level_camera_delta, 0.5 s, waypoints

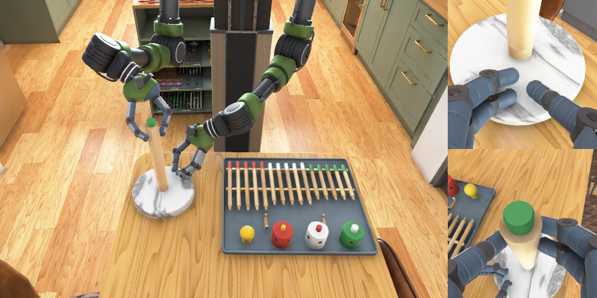R -176 573 654, 27 67 -70, -93 0 -36, 25, tips 0 -21 145, 12 21 146, -12 21 146. L -132 762 704, -56 56 -61, -73 1 68, 8, tips 0 13 145, 12 -12 147, -12 -12 147. Base. Camera 1762, 0 69 72, 100 0 0

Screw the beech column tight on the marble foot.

R503502499501593500485t500512496i500490498m500489497 L502516501503500499510t500501501i500499500m500482506 B500500500
